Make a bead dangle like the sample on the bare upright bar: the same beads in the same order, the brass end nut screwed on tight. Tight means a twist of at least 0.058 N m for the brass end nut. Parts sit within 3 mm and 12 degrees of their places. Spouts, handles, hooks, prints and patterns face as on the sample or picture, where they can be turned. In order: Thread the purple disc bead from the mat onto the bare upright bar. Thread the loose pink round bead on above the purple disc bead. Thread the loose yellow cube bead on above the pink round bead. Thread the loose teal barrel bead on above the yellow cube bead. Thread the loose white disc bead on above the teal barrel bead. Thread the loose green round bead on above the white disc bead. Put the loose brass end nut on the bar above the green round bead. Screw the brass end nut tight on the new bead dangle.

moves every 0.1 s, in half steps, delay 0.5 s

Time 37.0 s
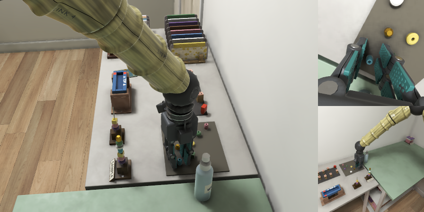C539 R507669403500600500595500531026e451523345

hold
hold
R499500501
R499498501
R497488503
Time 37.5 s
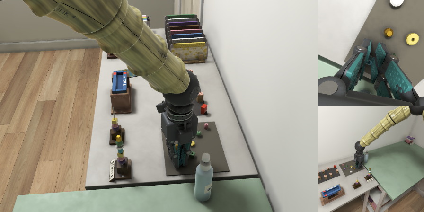C539 R507670403500600500595500531012e451523345

R493474504
R482452510
R469436520
R452430531
R439430538
R432436542
R429442545
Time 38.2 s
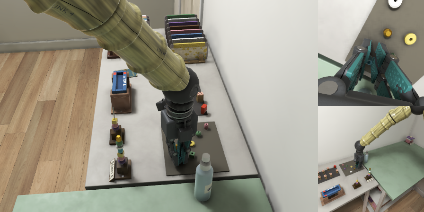C539 R507667403500600500595500531012e450522344

R426446547
R423450547
R420456547
R422460549
R426468547
